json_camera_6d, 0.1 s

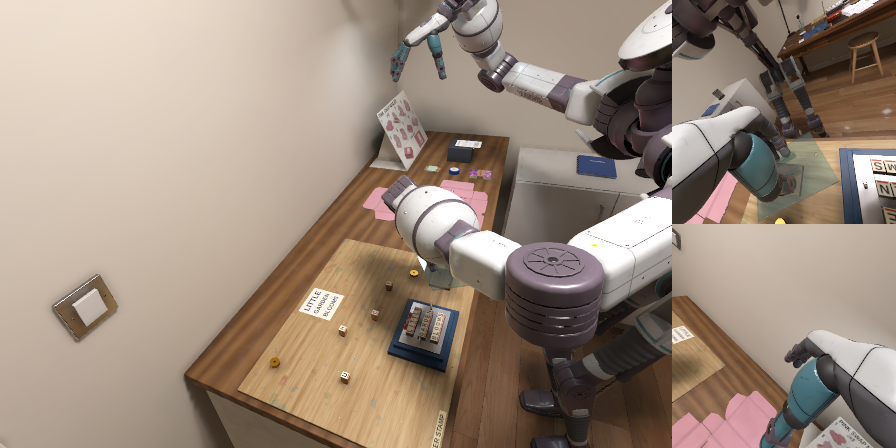R 260 -468 1136, 8 83 56, -98 -4 19, 119, tips 21 -14 152, 30 130 154, 6 130 155. L 299 113 1010, 7 83 55, -99 13 -7, 31, tips 21 -31 153, 30 -81 155, 6 -83 154. Base. Camera 1644, -8 -83 -56
{"right": {"position": [0.260, -0.468, 1.136], "rotation": [-0.176, 0.561, -0.809, -0.981, -0.037, 0.189], "gripper": 0.119, "thumb": [0.021, -0.014, 0.152], "index": [0.030, 0.130, 0.154], "middle": [0.006, 0.130, 0.155]}, "left": {"position": [0.299, 0.113, 1.010], "rotation": [0.133, 0.540, -0.831, -0.988, 0.134, -0.071], "gripper": 0.031, "thumb": [0.021, -0.031, 0.153], "index": [0.030, -0.081, 0.155], "middle": [0.006, -0.083, 0.154]}, "base": [0.000, 0.000, 0.000]}

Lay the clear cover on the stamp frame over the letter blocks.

{"right": {"position": [0.260, -0.467, 1.136], "rotation": [-0.176, 0.562, -0.808, -0.981, -0.035, 0.190], "gripper": 0.119, "thumb": [0.021, -0.014, 0.152], "index": [0.030, 0.130, 0.154], "middle": [0.006, 0.130, 0.155]}, "left": {"position": [0.289, 0.127, 0.993], "rotation": [0.479, 0.460, -0.748, -0.875, 0.320, -0.364], "gripper": 0.016, "thumb": [0.022, -0.048, 0.149], "index": [0.030, -0.070, 0.152], "middle": [0.006, -0.078, 0.152]}, "base": [0.000, 0.000, 0.000]}
